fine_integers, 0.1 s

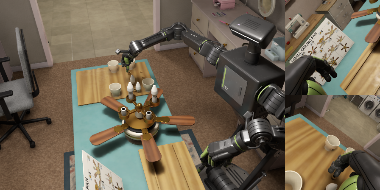R 411 -618 204, 14 -2 -99, -8 -100 1, 48, tips 15 15 124, 23 78 125, 6 79 125, -10 40 66, -21 39 59. L 433 346 368, 0 -1 -100, -82 57 0, 48, tips 15 -15 124, 24 -78 125, 6 -79 126, -9 -40 66, -22 -39 60. Base. Camera 916 843 1220, -30 -72 -63, -91 41 -4
41113,-61768,20374,31149,-1210,2259,4782,1496,1544,12426,2344,7792,12542,615,7860,12545,-992,4008,6602,-2113,3947,5901,43294,34579,36769,14573,-27815,100,4849,1488,-1506,12380,2413,-7840,12550,610,-7870,12563,-950,-3968,6606,-2169,-3861,5955,0,0,0

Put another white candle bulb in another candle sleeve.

37725,-64923,17488,31232,-2448,928,4820,1506,1516,12428,2342,7810,12543,613,7802,12543,-998,4005,6607,-2082,3951,5908,43312,34579,36762,14574,-27813,107,4860,1469,-1433,12386,2415,-7824,12548,613,-7933,12560,-950,-3968,6613,-2140,-3892,5881,-8,-6,3
